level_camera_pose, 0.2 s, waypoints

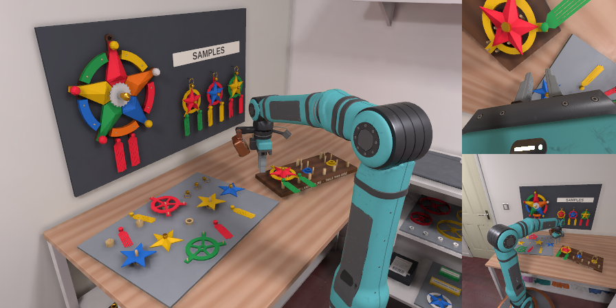R 108 610 1138, 0 100 0, 11 0 -99, 26. Camera 708, 0 44 90, 100 1 0
R527652535500600500511500401026

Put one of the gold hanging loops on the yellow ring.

R519652534500600500529500404026
